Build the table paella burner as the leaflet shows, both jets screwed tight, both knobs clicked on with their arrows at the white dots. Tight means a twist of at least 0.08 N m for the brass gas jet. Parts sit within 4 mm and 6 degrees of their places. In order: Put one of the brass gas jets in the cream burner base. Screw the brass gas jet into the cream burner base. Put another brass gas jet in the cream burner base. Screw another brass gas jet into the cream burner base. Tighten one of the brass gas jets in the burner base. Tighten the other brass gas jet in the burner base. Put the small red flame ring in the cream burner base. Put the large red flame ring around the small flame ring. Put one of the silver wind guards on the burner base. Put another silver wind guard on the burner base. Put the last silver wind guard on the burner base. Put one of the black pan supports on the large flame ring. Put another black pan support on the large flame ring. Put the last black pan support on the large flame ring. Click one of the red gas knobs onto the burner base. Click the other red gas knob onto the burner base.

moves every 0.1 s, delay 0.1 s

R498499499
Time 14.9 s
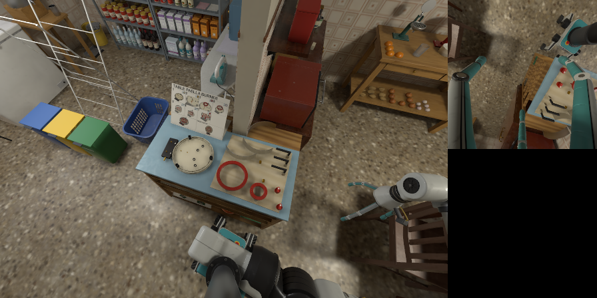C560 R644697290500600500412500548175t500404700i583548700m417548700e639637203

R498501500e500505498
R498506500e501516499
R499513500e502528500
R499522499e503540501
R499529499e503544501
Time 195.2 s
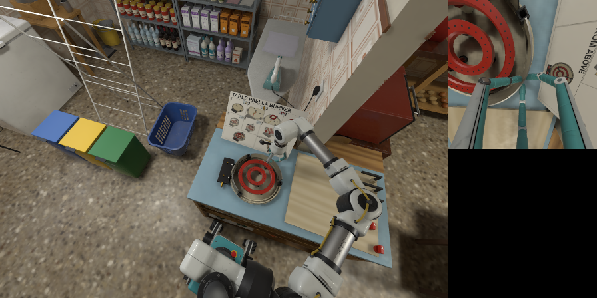C561 R567725359504600501572496569012t500493698i513507699m487508700e609650281

R499448500t500491501i503502500m497502500
R499452500
R499467500500500500500t500499501
R499482500
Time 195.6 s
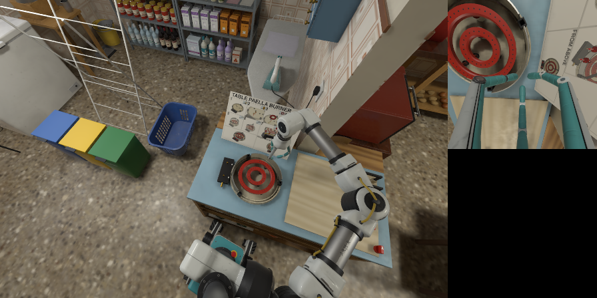C561 R567710359504600501572496569026t500482699i517510699m483510700e609643281

hold
hold
R498498499
hold
hold
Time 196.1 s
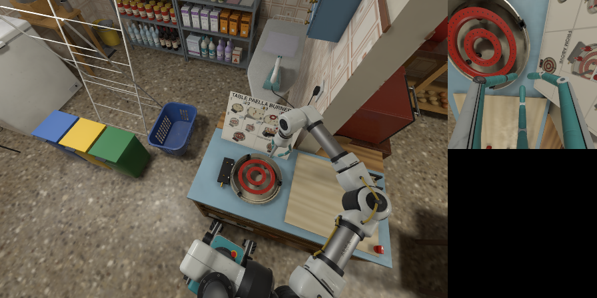C561 R567707359504600501572496569026t500481700i517510699m483510700e609641281

hold
B500499500
B500491500
B501479500
B501472500
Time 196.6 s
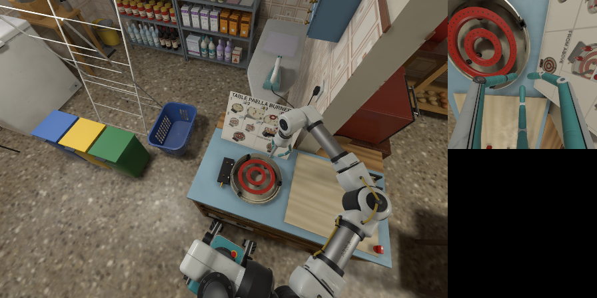C561 R568707359504600501572496569026t500481700i517510699m483510700e611641280

B501477500
hold
hold
hold
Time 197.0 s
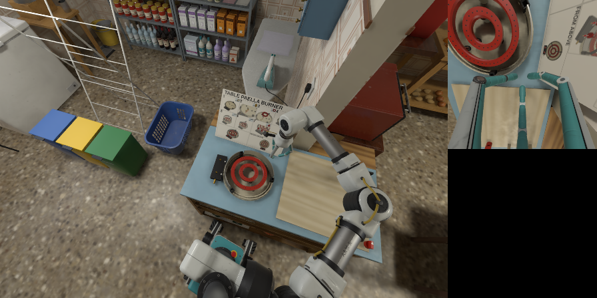C560 R566708360503600502573497569026t500481700i517510699m483510700e607641282

hold
hold
hold
hold
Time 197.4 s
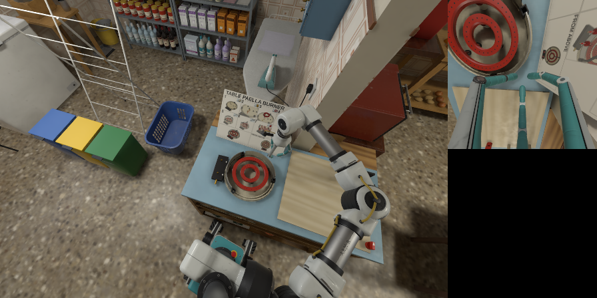C561 R567707359504600501572496569026t500481700i517510699m483510700e609640281

hold
hold
hold
hold
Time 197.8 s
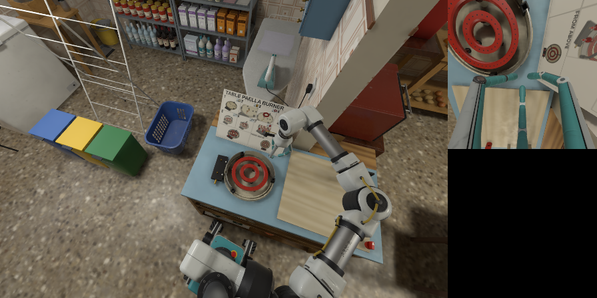C561 R567707359504600501572496569026t500481700i517510699m483510700e609641281

B500503500
B499512500
B498524500
B498529499
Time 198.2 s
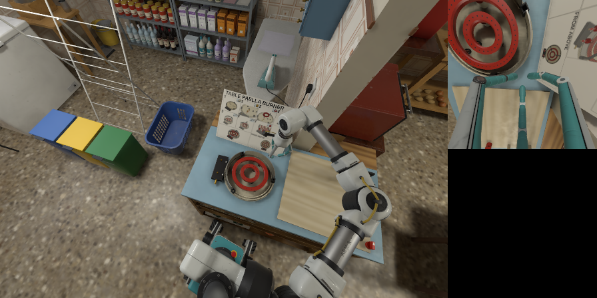C560 R566708360503600502573497569026t500481700i517510699m483510700e607641282

B499521499
hold
hold
hold
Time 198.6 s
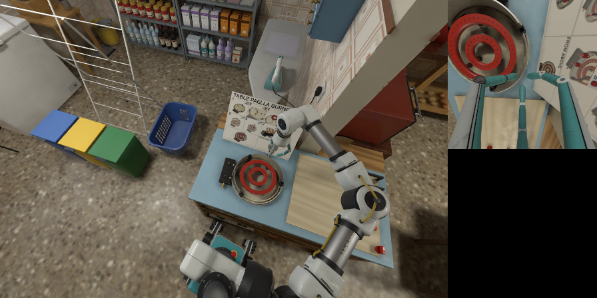C561 R568707358505600501572496569026t500481700i517510699m483510700e612640280

hold
hold
hold
hold
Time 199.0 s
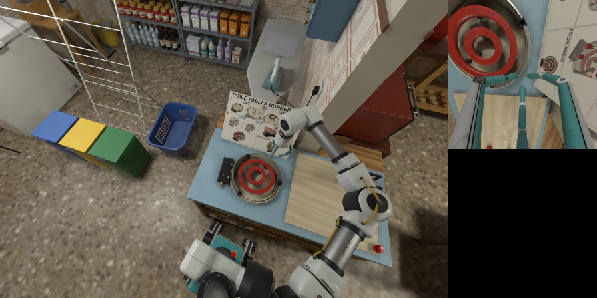C561 R567708359503600501572497569026t500481700i517510699m483510700e609641281

R497499500 B500495500
B501484500
B501474500
B501472500
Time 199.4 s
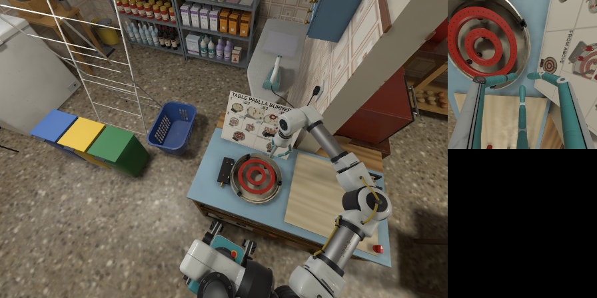C561 R569707358504600501572496569026t500481700i517510699m483510700e612641279

B500482500
hold
hold
hold
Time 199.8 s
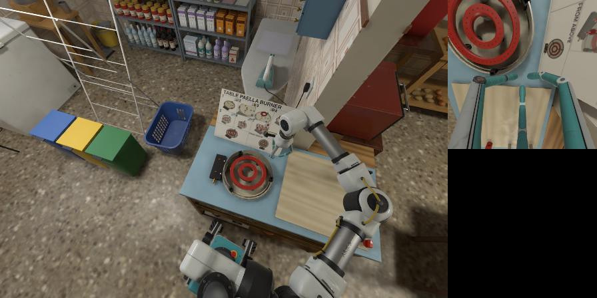C560 R566708360503600502573497569026t500481700i517510699m483510700e606641283

hold
hold
hold
hold
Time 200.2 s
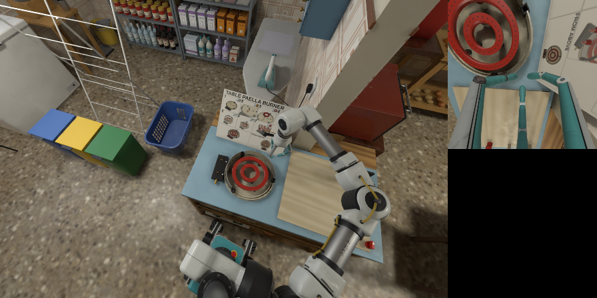C561 R567707359504600501572496569026t500481700i517510699m483510700e609640281

hold
hold
hold
hold
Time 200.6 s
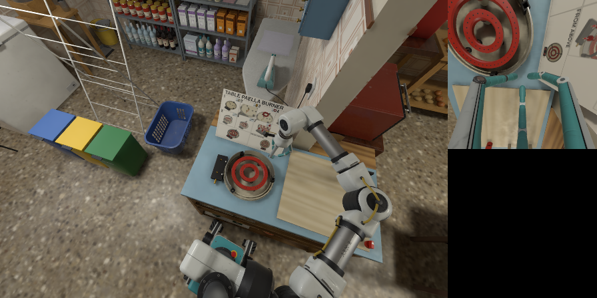C561 R567708359504600501572496569026t500481700i517510699m483510700e609641281

B500495506
B501482521
B502467539
B503455553
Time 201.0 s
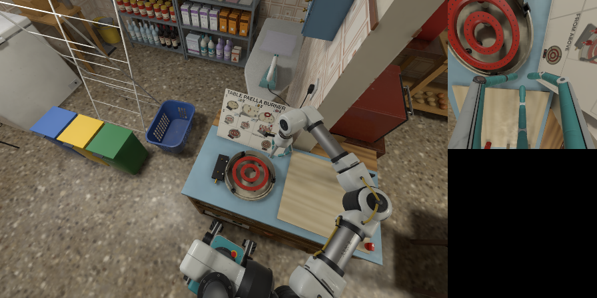C561 R569707358504600501572496569026t500481700i517510699m483510700e612641280

B504449561
B504448562
B503454556
B502465545
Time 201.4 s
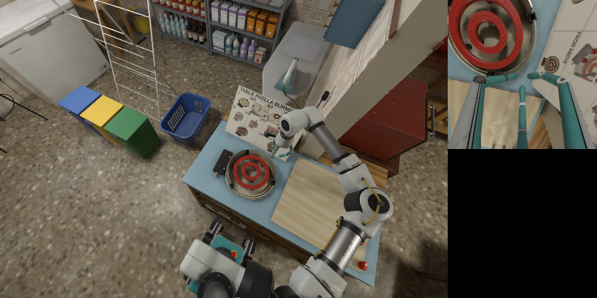C561 R569707358504600501573496569026t500481700i517510699m483510700e611641280

B502479529
hold
hold
hold
